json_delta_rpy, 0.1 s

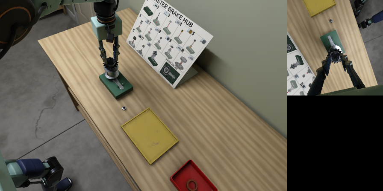R 593 190 1017, 0 0 -100, -98 18 0, 37. Base. Camera 317 -296 1573, 40 37 -84, 77 -64 8

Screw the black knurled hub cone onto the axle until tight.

{"arm": {"rotation": {"roll": 0.0, "pitch": 0.0, "yaw": 12.3}}}
